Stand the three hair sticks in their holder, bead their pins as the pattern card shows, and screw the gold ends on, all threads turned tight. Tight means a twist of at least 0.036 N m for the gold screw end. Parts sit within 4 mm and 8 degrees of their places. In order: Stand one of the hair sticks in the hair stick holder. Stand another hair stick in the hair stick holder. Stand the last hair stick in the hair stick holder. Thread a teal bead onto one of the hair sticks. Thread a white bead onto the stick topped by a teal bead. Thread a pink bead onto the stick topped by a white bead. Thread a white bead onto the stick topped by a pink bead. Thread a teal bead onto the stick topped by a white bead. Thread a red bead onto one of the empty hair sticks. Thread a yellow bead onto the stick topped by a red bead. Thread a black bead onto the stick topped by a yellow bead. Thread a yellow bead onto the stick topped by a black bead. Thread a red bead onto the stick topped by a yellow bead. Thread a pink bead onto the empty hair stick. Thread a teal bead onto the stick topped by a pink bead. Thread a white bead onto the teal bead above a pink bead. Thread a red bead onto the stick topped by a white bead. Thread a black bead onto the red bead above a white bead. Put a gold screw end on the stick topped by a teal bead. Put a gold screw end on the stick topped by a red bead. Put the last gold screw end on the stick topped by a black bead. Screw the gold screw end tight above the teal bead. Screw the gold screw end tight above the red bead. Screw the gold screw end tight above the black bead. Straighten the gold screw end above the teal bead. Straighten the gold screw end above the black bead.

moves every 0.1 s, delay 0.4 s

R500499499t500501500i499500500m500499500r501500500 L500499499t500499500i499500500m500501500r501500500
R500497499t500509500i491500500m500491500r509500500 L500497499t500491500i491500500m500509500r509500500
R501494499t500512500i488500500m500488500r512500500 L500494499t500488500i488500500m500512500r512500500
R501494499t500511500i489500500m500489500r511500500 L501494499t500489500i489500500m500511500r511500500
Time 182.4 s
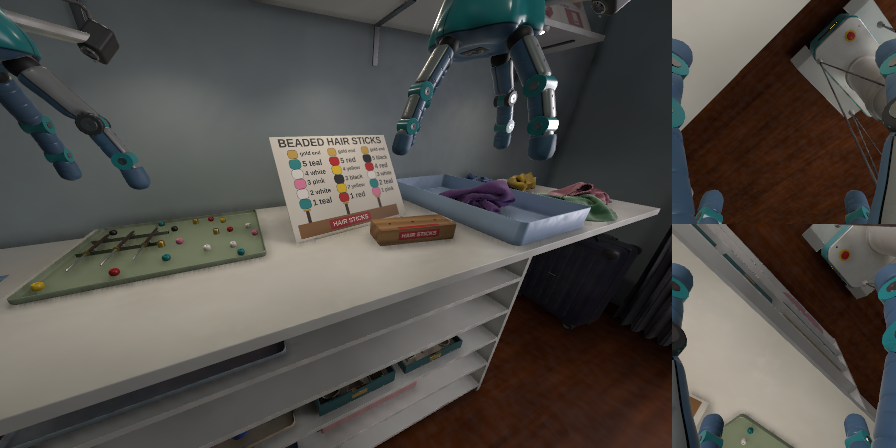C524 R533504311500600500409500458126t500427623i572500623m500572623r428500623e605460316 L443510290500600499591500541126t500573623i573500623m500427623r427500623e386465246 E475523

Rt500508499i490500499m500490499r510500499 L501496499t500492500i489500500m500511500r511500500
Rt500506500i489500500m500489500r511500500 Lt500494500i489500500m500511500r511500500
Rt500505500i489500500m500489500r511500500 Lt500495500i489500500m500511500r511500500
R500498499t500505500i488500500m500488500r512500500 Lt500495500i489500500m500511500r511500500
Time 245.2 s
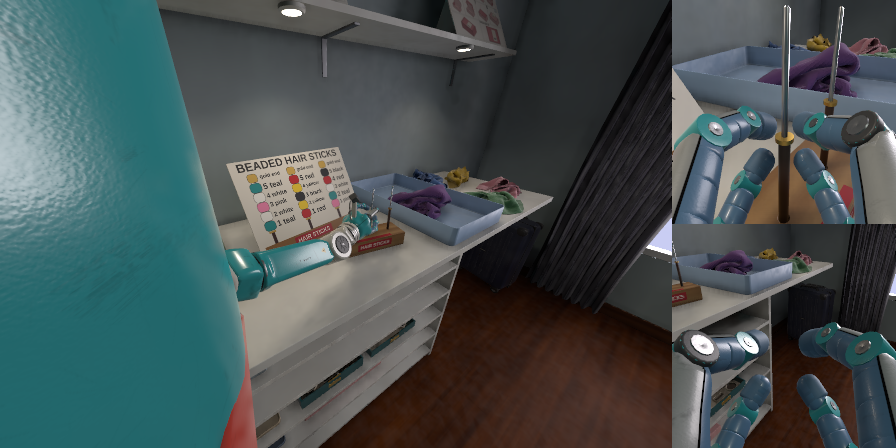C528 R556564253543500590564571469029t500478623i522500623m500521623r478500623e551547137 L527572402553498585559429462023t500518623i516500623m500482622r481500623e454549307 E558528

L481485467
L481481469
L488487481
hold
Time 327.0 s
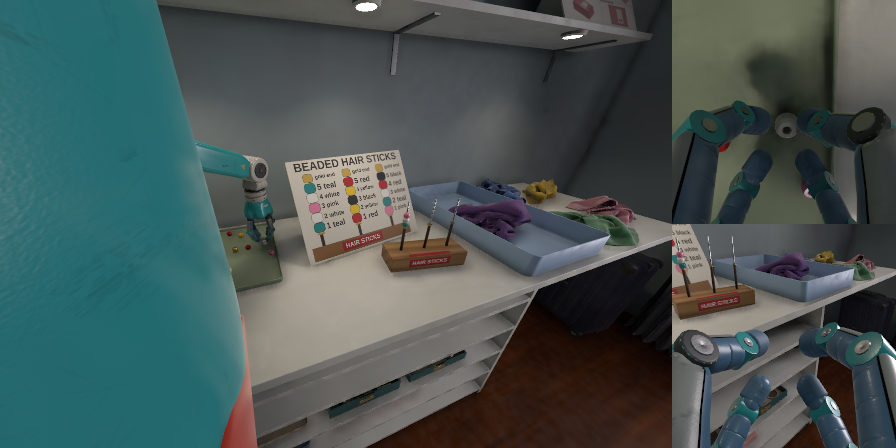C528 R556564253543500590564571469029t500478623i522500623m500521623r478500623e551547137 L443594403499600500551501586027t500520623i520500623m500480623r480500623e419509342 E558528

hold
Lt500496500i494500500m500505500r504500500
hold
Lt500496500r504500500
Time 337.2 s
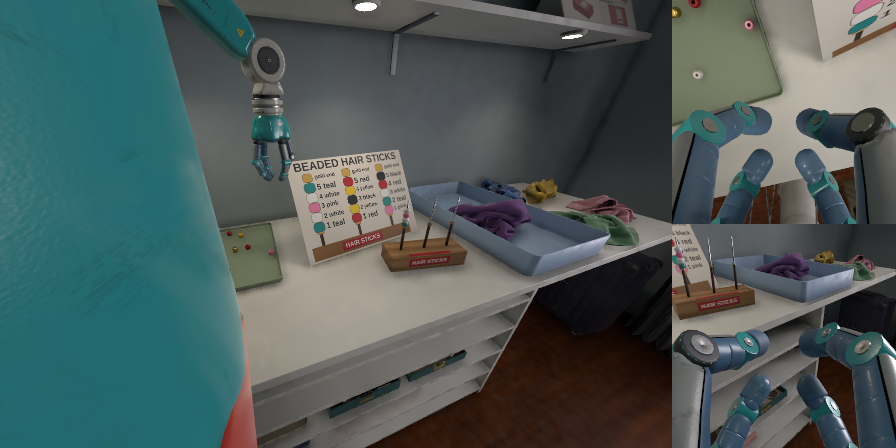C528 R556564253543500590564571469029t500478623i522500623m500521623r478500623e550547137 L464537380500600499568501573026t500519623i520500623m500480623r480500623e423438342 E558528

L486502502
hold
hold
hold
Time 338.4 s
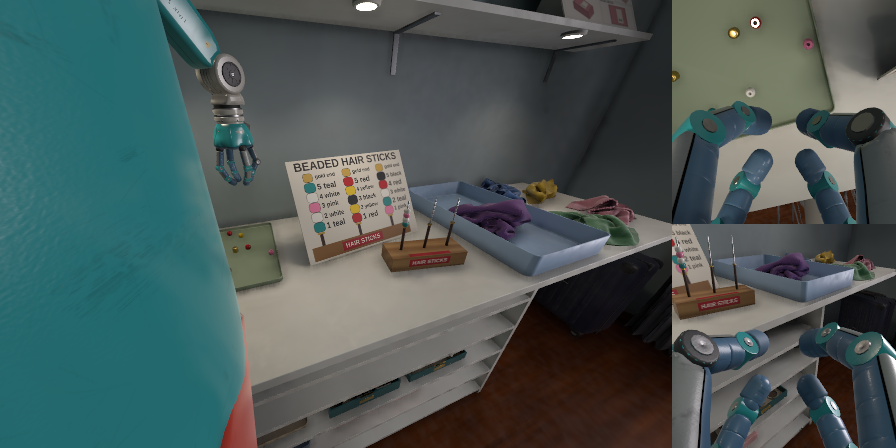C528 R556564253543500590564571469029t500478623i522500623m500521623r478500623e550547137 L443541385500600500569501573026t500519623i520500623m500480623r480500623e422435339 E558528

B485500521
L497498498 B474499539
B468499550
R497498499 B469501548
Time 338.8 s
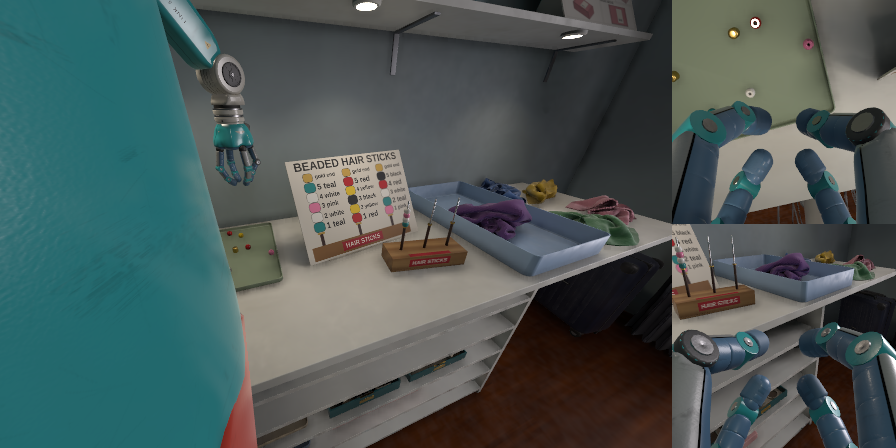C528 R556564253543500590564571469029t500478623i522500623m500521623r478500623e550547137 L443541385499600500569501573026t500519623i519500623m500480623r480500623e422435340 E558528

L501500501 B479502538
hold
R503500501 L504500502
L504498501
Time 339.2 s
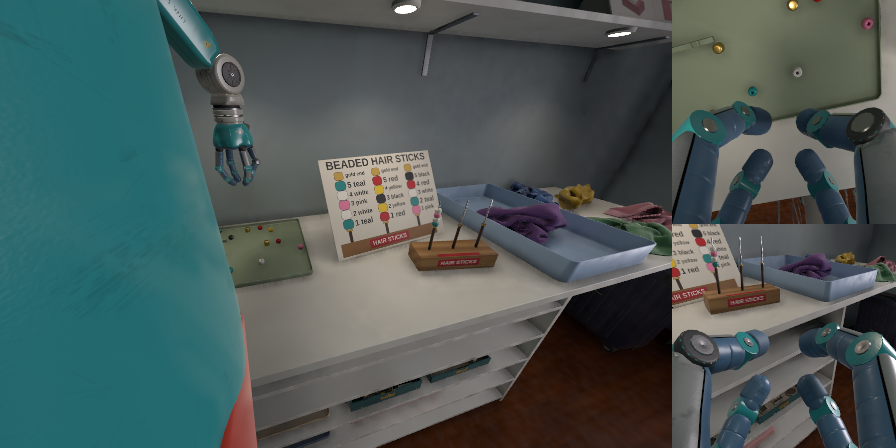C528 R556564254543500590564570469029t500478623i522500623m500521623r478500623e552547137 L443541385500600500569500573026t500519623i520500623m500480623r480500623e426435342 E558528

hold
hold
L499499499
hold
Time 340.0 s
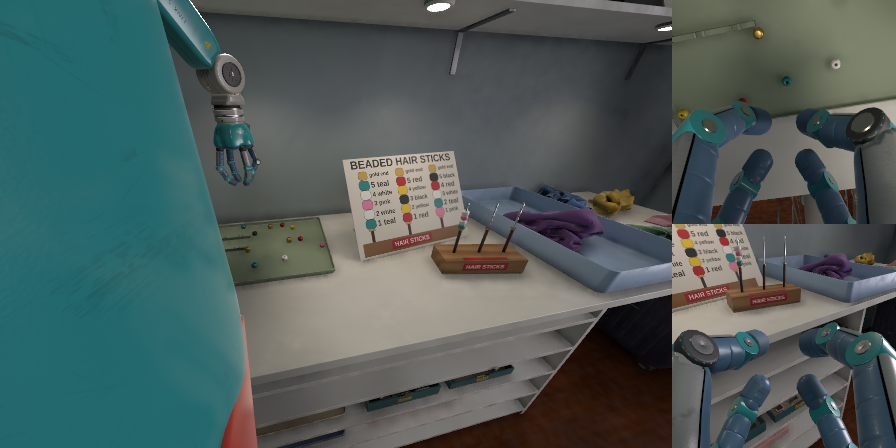C528 R556564253543500590564571469029t500478623i522500623m500521623r478500623e550547137 L443541385500600500569500573026t500519623i519500623m500480623r480500623e422435340 E558528

L501528493
L500538491
L499542490
L500544489
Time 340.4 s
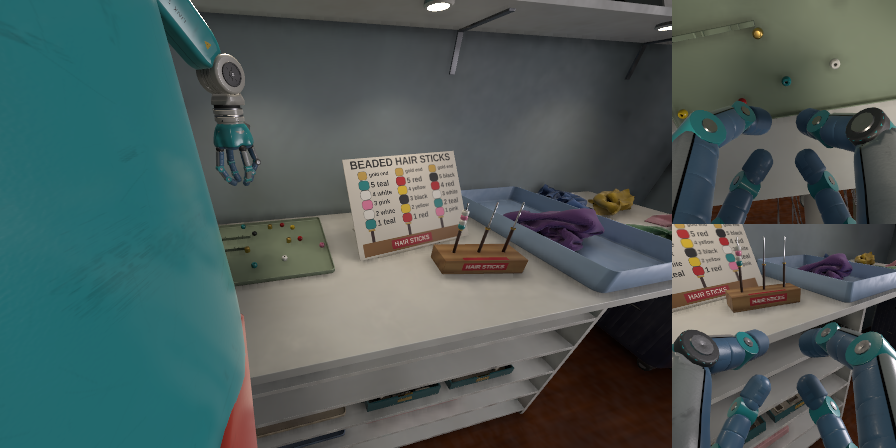C528 R556564253543500590564571469029t500478623i522500623m500521623r478500623e551547137 L443542385500600500569500573026t500519623i520500623m500480623r480500623e422435340 E558528

L500544489
L500545489
L500544490
L500539491
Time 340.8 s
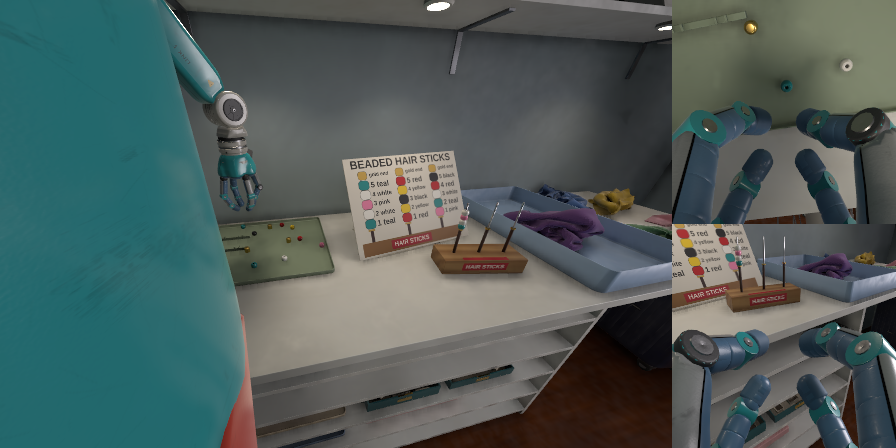C528 R556564253543500590564571469029t500478623i522500623m500521623r478500623e550547137 L443559380500600499569501573026t500519623i519500623m500480623r480500623e419445344 E558528

L500533492
L500518495
hold
hold
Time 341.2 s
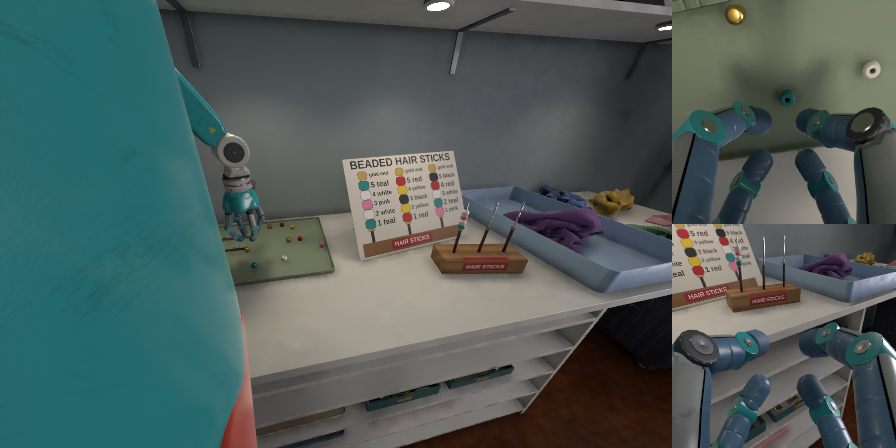C528 R556564253543500590564571469029t500478623i522500623m500521623r478500623e551547137 L443578376500600499569501573026t500519623i519500623m500480623r480500623e414463347 E558528

hold
hold
L500510499
L501520499501499499500
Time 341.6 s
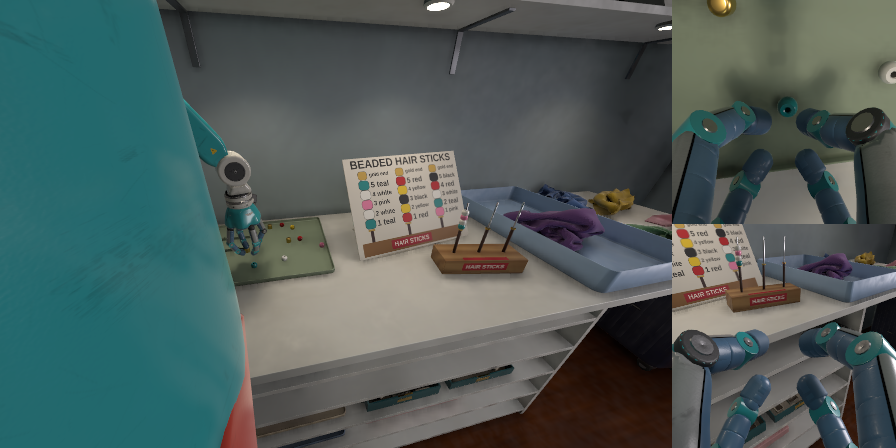C528 R556564253543500590564571469029t500478623i522500623m500521623r478500623e550547137 L444585374500600500569500573026t500519623i519500623m500480623r480500623e413471347 E558528

L501522500
L501518501
L500516500
L499514499
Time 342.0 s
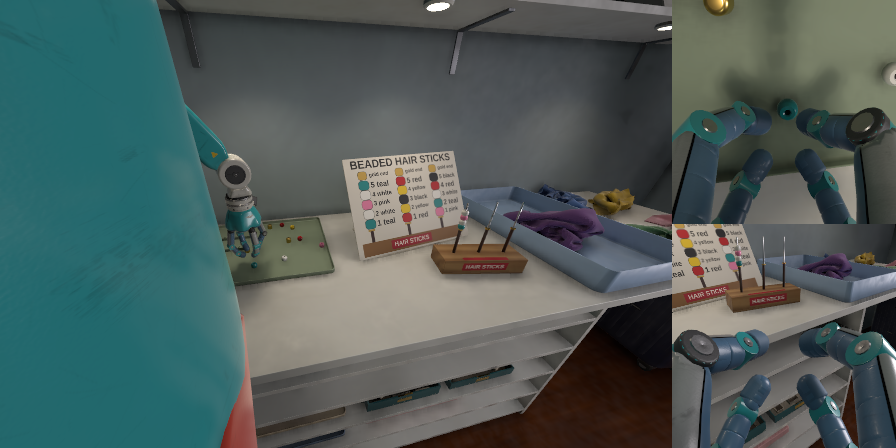C528 R556564253543500590564571469029t500478623i522500623m500521623r478500623e550547137 L444588374500600500569500573026t500519623i519500623m500480623r480500623e412473348 E558528

L500508499
L500502500
hold
hold
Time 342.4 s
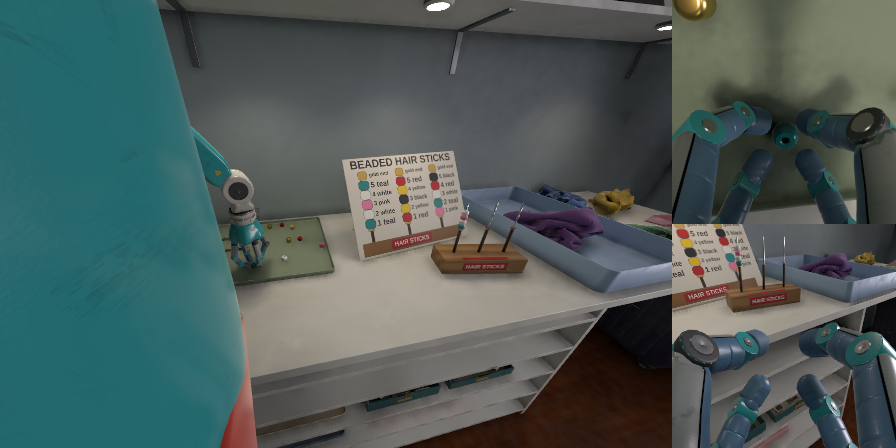C528 R556564253543500590564571469029t500478623i522500623m500521623r478500623e550547137 L444596374501600500568499573026t500519623i519500623m500480623r480500623e412482347 E558528

hold
hold
hold
Le495507496
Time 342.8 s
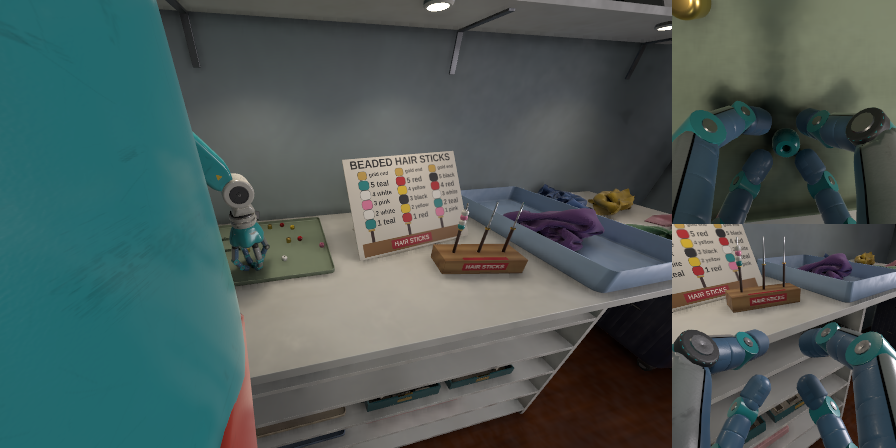C528 R556564253543500590564571469029t500478623i522500623m500521623r478500623e550547137 L444598374501600500568499573026t500519623i519500623m500480623r481500623e412484347 E558528

Le489513491
Le486516488
L500500499e486517487
Le487519486
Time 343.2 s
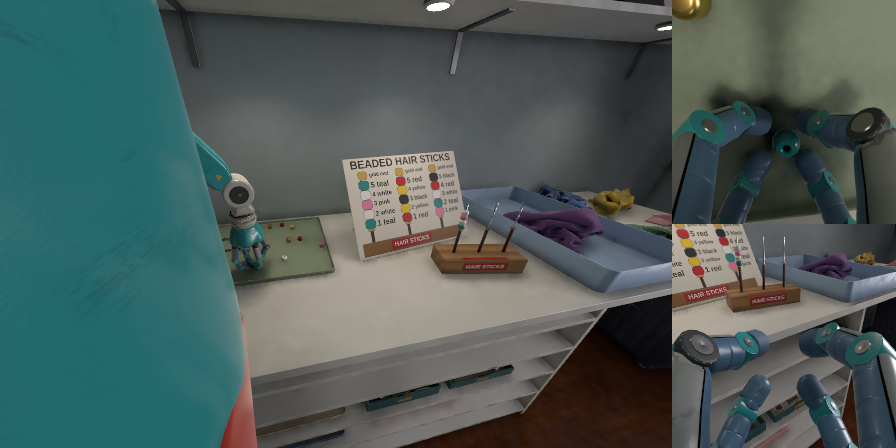C528 R556564253543500590564571469029t500478623i522500623m500521623r478500623e550547137 L444598374501600500568499573026t500519623i519500623m500480623r480500623e412484347 E558528

Le488521485
Le489522484
Le490525482
Le492527481
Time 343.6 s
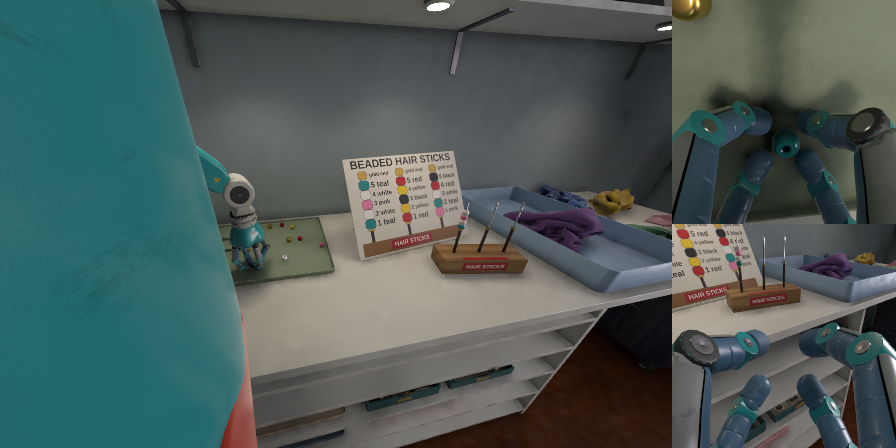C528 R556564254543500590564571469029t500478623i522500623m500521623r478500623e550547137 L444598374501600501568499573025t500519623i520500623m500481623r481500623e407490342 E558528

Lr499500500e494528481
Le496529480
Le499527481
L500500499m500499501
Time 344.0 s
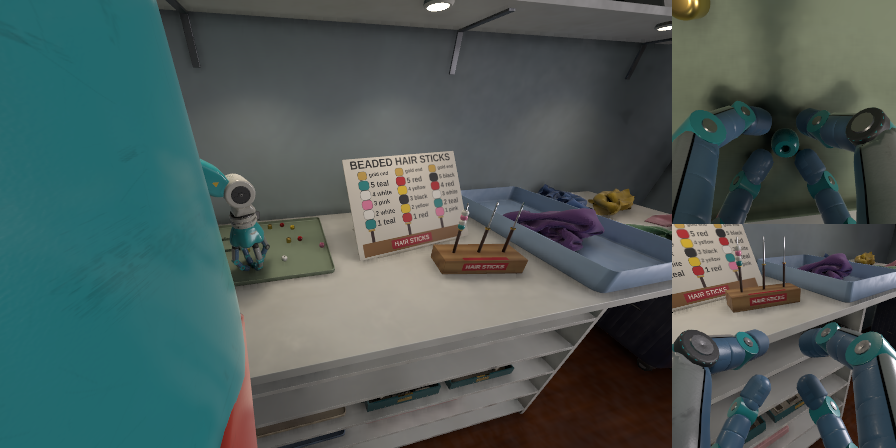C528 R556564253543500590564571469029t500478623i522500623m500521623r478500623e550547137 L444598374501600501568499573025t500519623i519500623m500481623r481500623e402499335 E558528

Le501507496
hold
L500500500m500498501
L500500500499500500500
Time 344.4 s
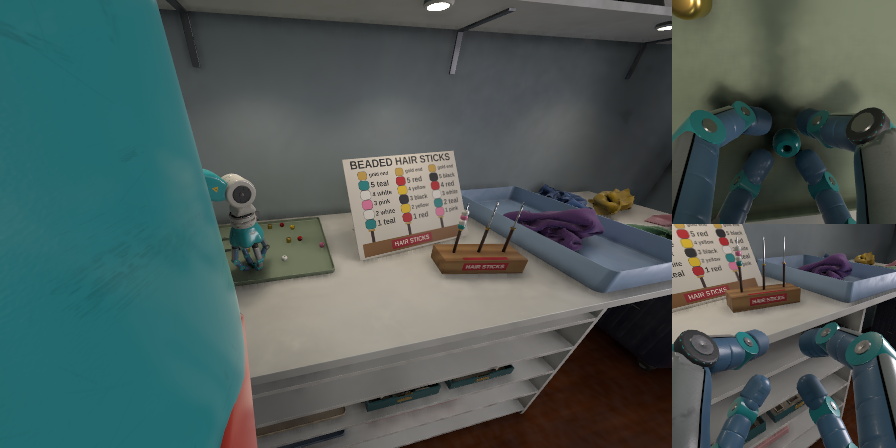C528 R556564253543500590564571469029t500478623i522500623m500521623r478500623e550547137 L444598374501600501568499573025t500519623i519500623m500481623r480500623e400510327 E558528

Lt500496500i495500500m500504500r505500500
hold
Lt500496500i495500500m500505500
Lt500496500i495500500m500505500r505500500
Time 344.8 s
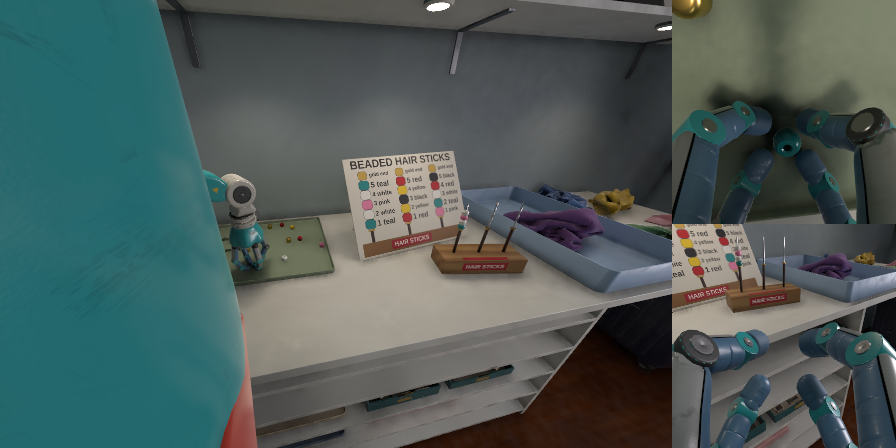C528 R556564253543500590564571469029t500478623i522500623m500521623r478500623e550547137 L444598374501600501568499573025t500519623i519500623m500481623r480500623e400512326 E558528

Lt500496500i495500500m500505500r505500500
Lt500496500i494500500m500505500r505500500
Lt500501500i498500499m500502499r501500499
Lt500497498i493500496m500506496r506500496
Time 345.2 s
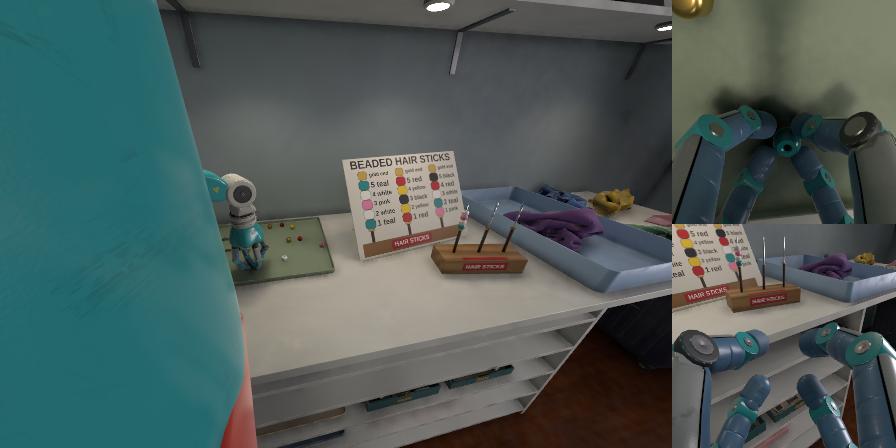C528 R556564253543500590564571469029t500478623i522500623m500521623r478500623e550547137 L444598374500600500568500573017t500515623i515500623m500485623r484500623e400512326 E558528

L501496499t500496498i492500496m500508496r507500496
L501480499t500495498m500506497
L500463500i493500497
L500452500
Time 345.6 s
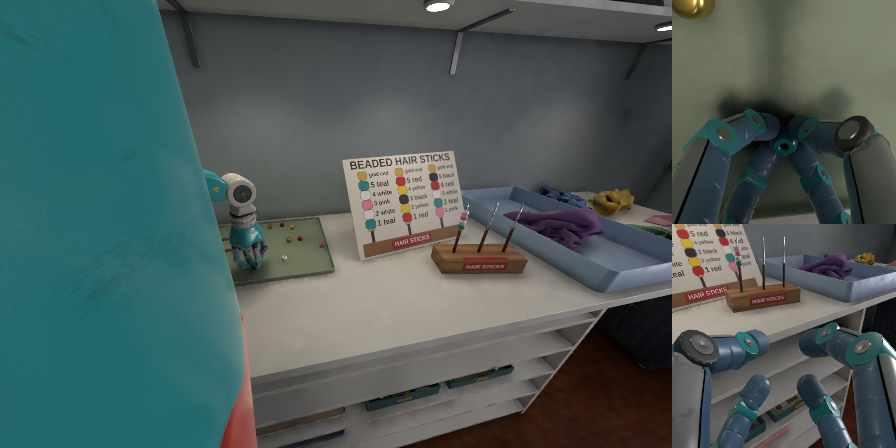C528 R556564253543500590564571469029t500478623i522500623m500521623r478500623e550547137 L444598374500600500568500573014t500514623i513500624m500487624r486500624e400512326 E558528

L504448499e488471503
L514450499500500500500e495477506
L525456499
L537466500
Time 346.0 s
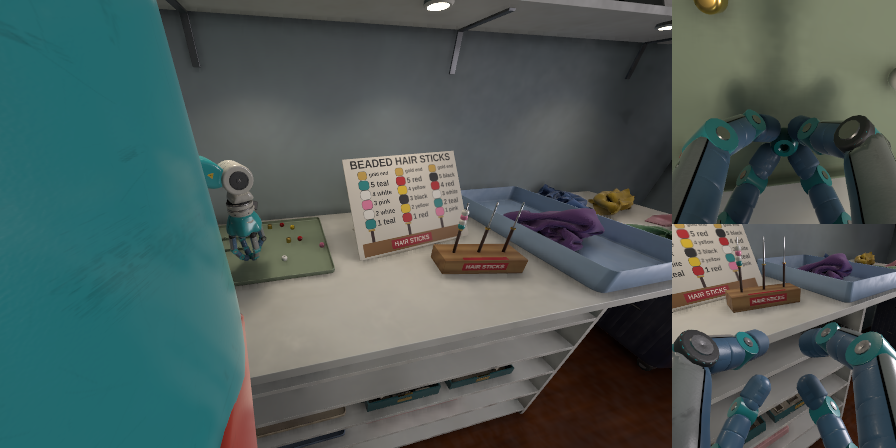C528 R556564253543500590564571469029t500478623i522500623m500521623r478500623e550547137 L444587374500600500568500573012t500513623i512500623m500487623r487500623e398507327 E558528

L546475500
L550480500500499500500
L551481499
L551481499
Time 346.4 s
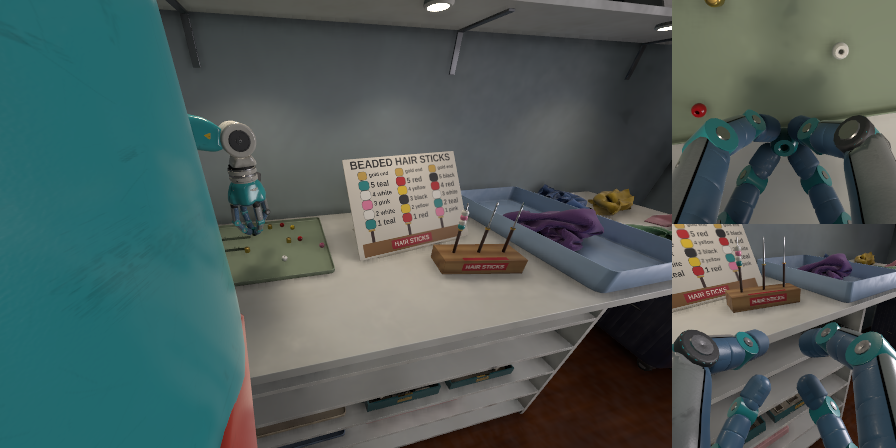C528 R556564253543500590564571469029t500478623i522500623m500521623r478500623e551547137 L452568374500600500568499573012t500513623i512500623m500487623r487500623e395496330 E558528

L550482499e536511520
L550482499e539513518
L551481499
L550481499500499499500
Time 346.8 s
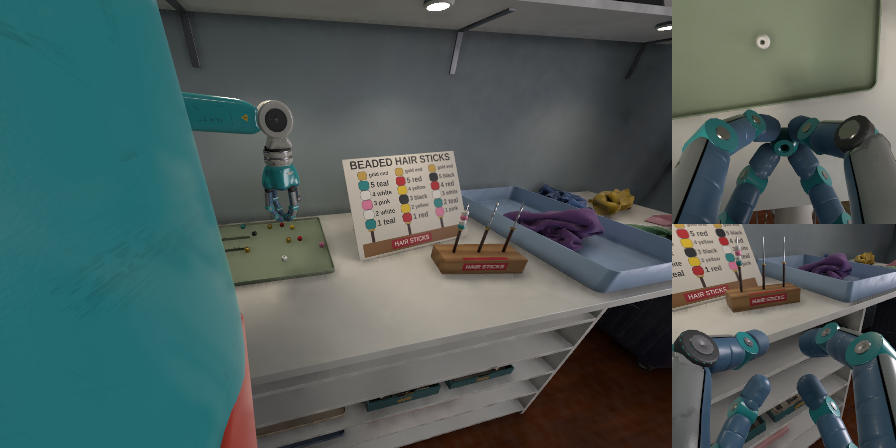C528 R556564253543500590564571469029t500478623i522500623m500521623r478500623e550547137 L473559373500600500568500574012t500513623i512500623m500487623r487500623e407496340 E558528

L550481499
L550481499
L549481499e548495512
L546483498e545493509
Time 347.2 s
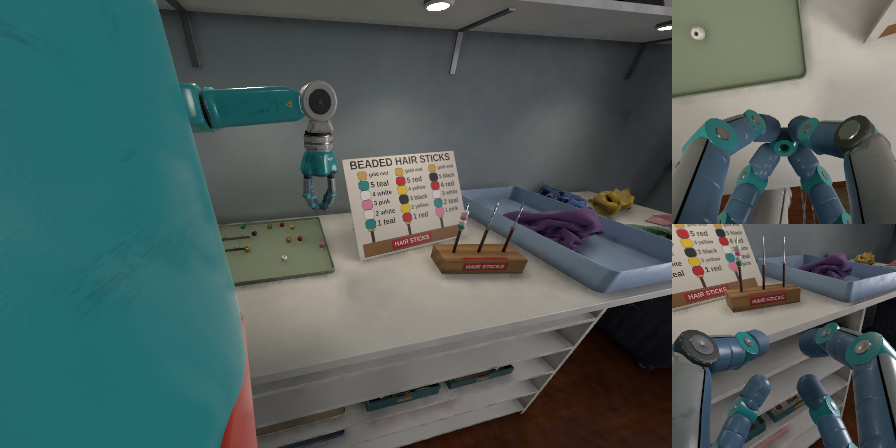C528 R556564253543500590564571469029t500478623i522500623m500521623r478500623e550547137 L495552373500600500568500574012t500513623i512500623m500487623r487500623e424501349 E558528

L536485499e536491506
L519491499e519494503
hold
hold
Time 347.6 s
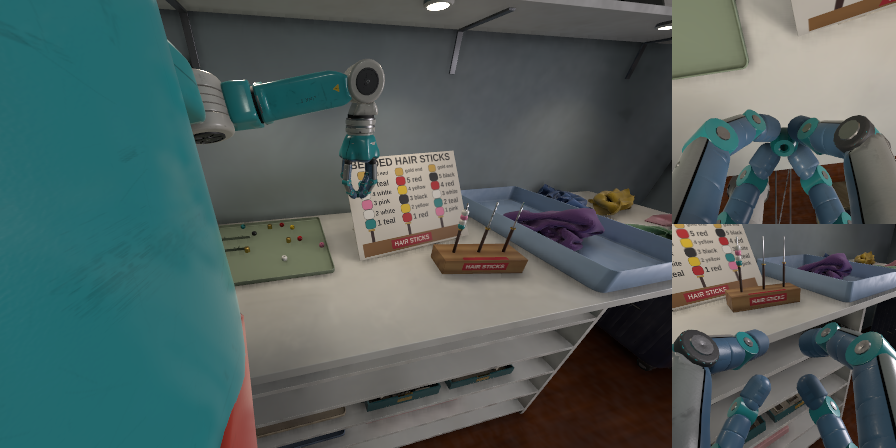C528 R556564253543500590564571469029t500478623i522500623m500521623r478500623e550547137 L517544373500600500567500574012t500513623i512500623m500487623r487500623e445501354 E558528

hold
hold
hold
B506500494
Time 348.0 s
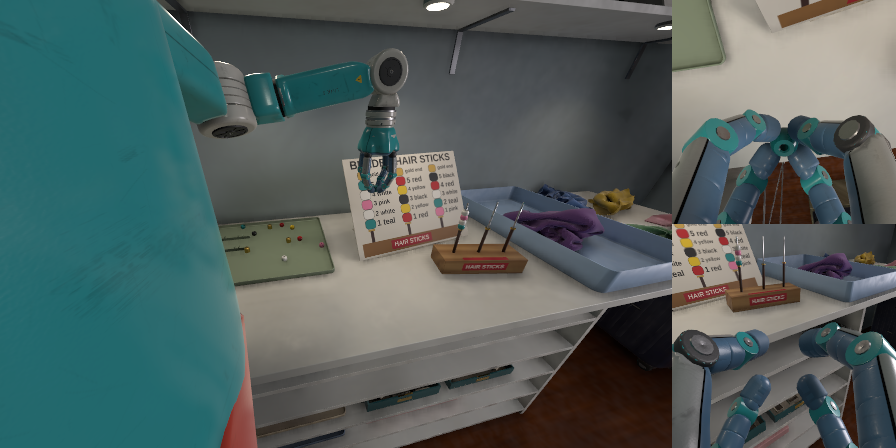C528 R556564253543500590564571469029t500478623i522500623m500521623r478500623e550547137 L524542372500600500567500574012t500513623i512500623m500487623r487500623e454499356 E558528

B519500481
L504500501500500501500t500496498i493501497r506501498 B534499465
B545499453
L504501501 B550500448
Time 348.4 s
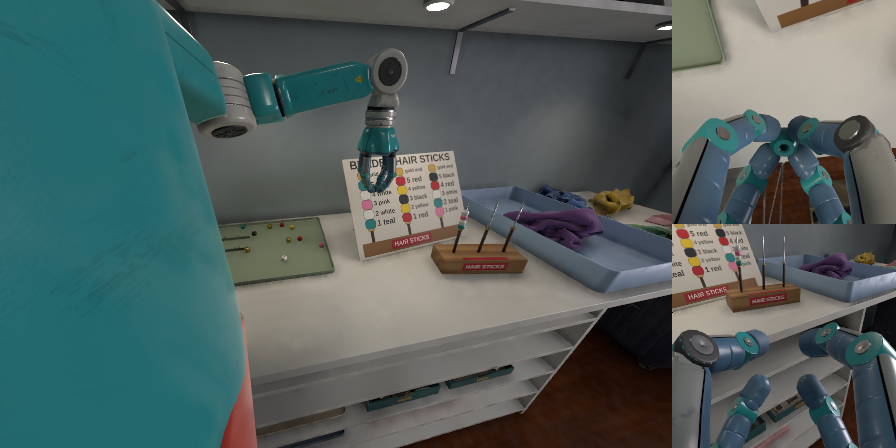C528 R556564253543500590564571469029t500478623i522500623m500521623r478500623e550547137 L524542372501600500567499574012t500513623i512500623m500487623r487500623e454499356 E558528

R498499499 B547499448
B539498461
B525497480
R498498499 Li493501496m499505498r506501497
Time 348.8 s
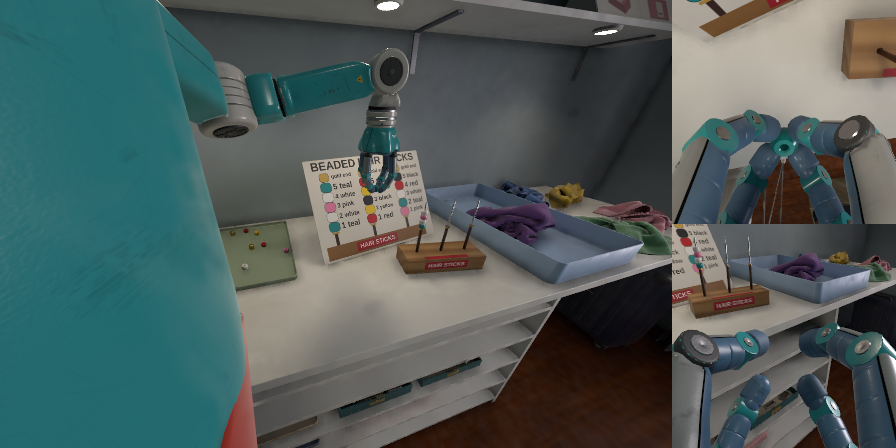C528 R556564253543500590564571469029t500478623i522500623m500521623r478500623e549547137 L524542372500600500567500574012t500513623i512500623m500487623r487500623e449499353 E558528

L493497498
hold
hold
hold
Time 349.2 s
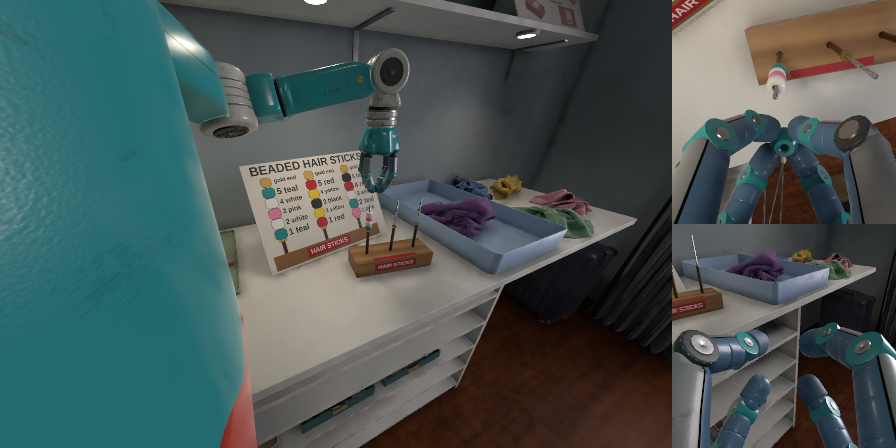C528 R556564253543501590564571469029t500478623i522500623m500521623r478500623e549546136 L524542372499600500567500574012t500513623i512500623m500487623r487500623e453499355 E558528

hold
hold
hold
hold
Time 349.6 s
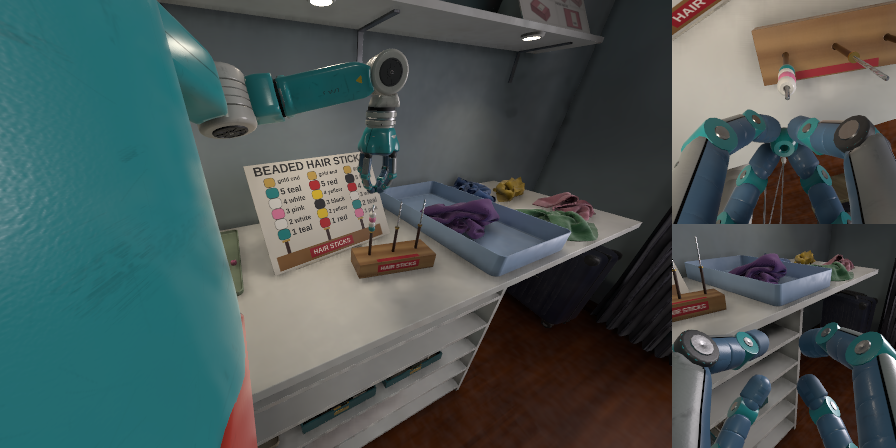C528 R556564253543500590564571469029t500478623i522500623m500521623r478500623e550547137 L524542372500600500567500574012t500513623i512500623m500487623r487500623e454499356 E558528

R500499501 Li494501497m499506497r506501497
L500503501 B500500500
R499499499 L502512505
L503519508
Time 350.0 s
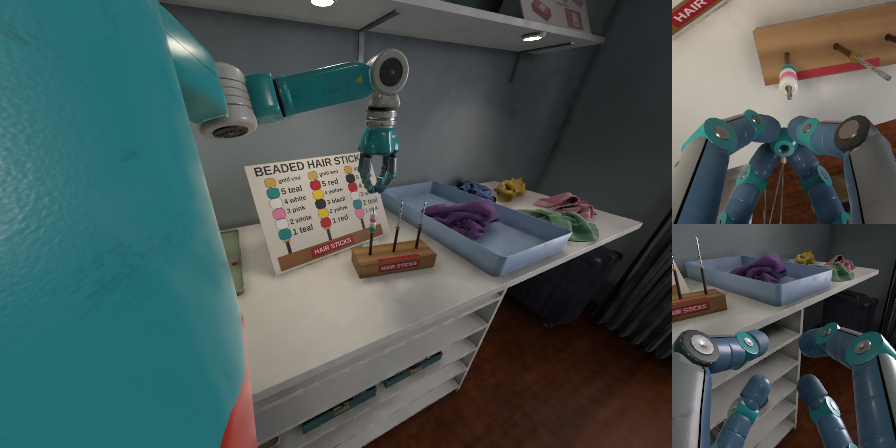C528 R556564253543500590564571469029t500478623i522500623m500521623r478500623e550547137 L524542372500600500567500574012t500513623i512500623m500487623r487500623e454499356 E558528

L502515506
L500509501t500495497i493501497m499505498r506501497
L499507499
L499507500
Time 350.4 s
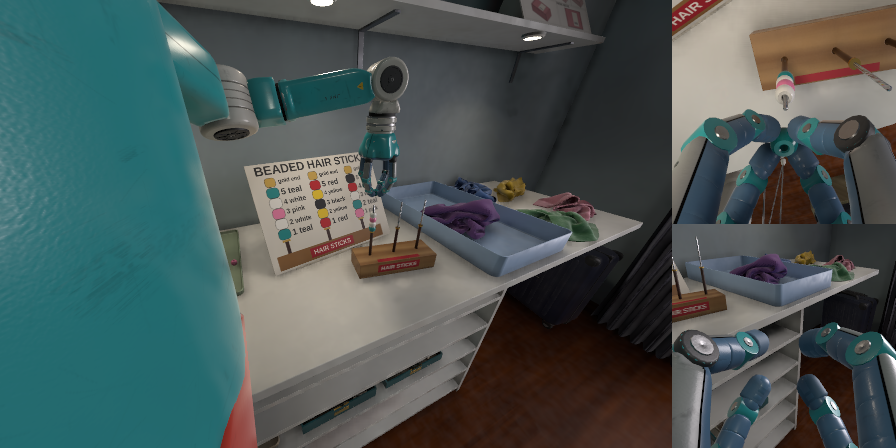C528 R556564253543500590564571469029t500478623i522500623m500521623r478500623e550547137 L525546374500600500567500574012t500513623i513500623m500487623r487500623e455500356 E558528

L500506500
L500505500
hold
hold
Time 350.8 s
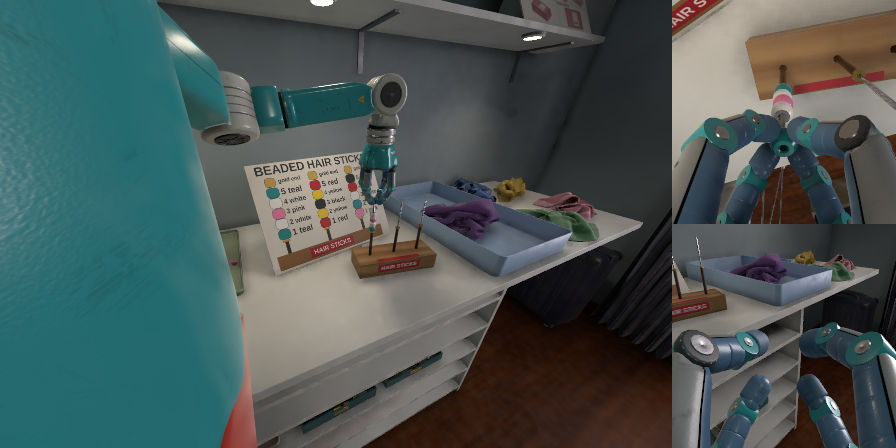C528 R556564253543500590564571469029t500478623i522500623m500521623r478500623e550547137 L525550374500600500567500574012t500512622i513500623m500487623r487500623e456502355 E558528

hold
L499506499
L499512499
L499510500
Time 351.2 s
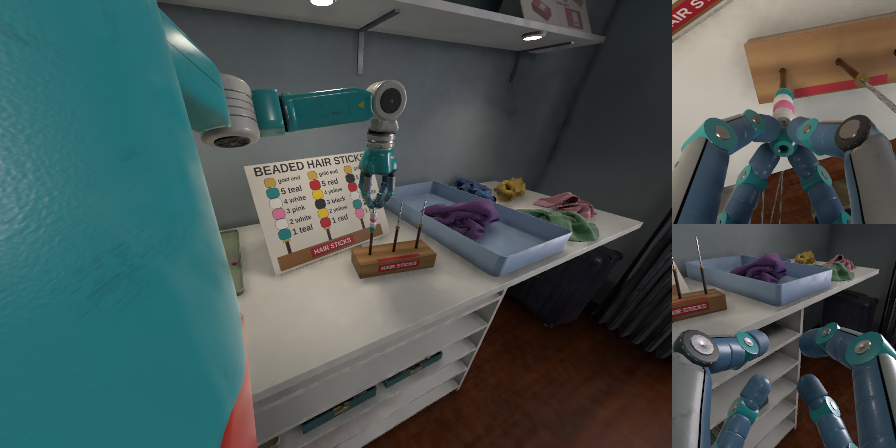C528 R556564253543500590564571469029t500478623i522500623m500521623r478500623e550547137 L525553375500600500567500574012t500512622i513500623m500487623r487500623e456503354 E558528

L500502500
Lt500496498i493501497m499506497r506501497
hold
hold
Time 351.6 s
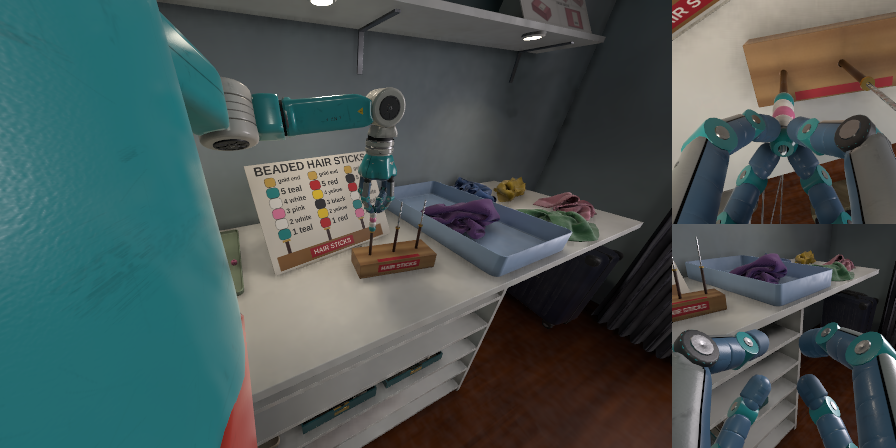C528 R556564253543500590564571469029t500478623i522500623m500521623r478500623e550547137 L525556374500600500567500574012t500512622i513500623m500487623r487500623e456504354 E558528

Lt500498499i496501498m499504498r504501498
L500498500t500499500i499500500m500501500r501500500
L500497500t500501500i501500500m500499500r499500500
L499497500t500502500i503500500m500497500r497500500
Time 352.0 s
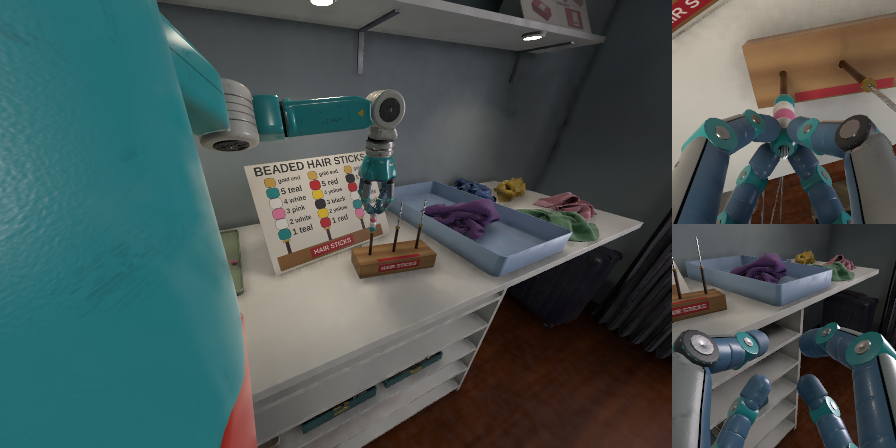C528 R556564253543500590564571469029t500478623i522500623m500521623r478500623e550547137 L525556374500600500567500574012t500512622i512500623m500487623r487500623e456505354 E558528

L499495500t500504500i504500500m500496500r496500500
L499491499t500505500i506500500m500495500r495500500
L498477499
L493466497i503500500m500497500
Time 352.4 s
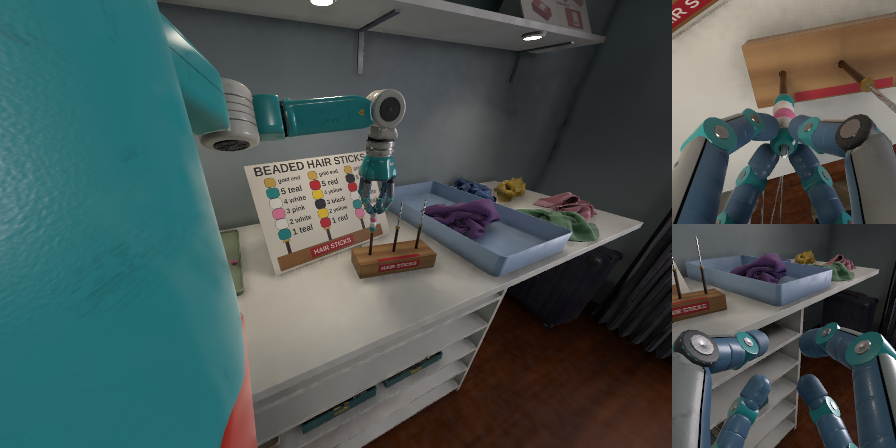C528 R556564253543500590564571469029t500478623i522500623m500521623r478500623e550547137 L525556374500600500567500574014t500514623i514500624m500486623r486500623e456504354 E558528

L476472491500499500500
L459486483500498500500r499500500e457492499
L449494480500498500500e449491495
L447497479500498500500e445487491
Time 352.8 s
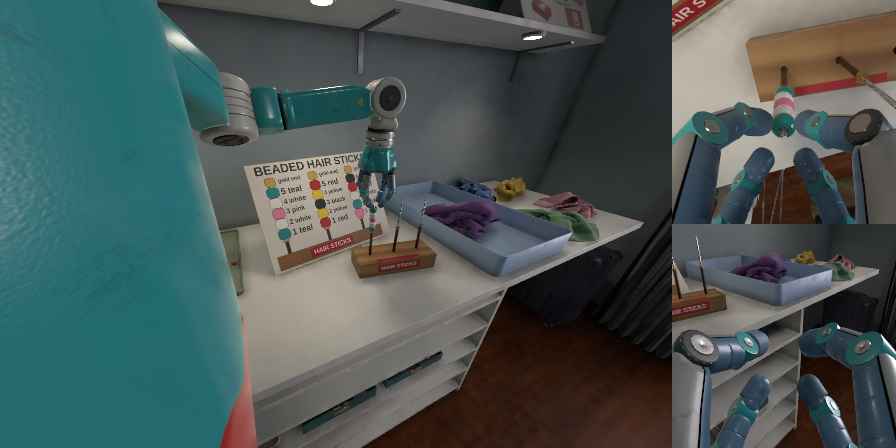C528 R556564253543500590564571469029t500478623i522500623m500521623r478500623e550547137 L525549374500600501567499574024t500519623i519500623m500481623r482500623e455502355 E558528

L448499480499498500500t500501501
L449500480499498500500
L450500480499498501500e450476482
L450500479e453490476
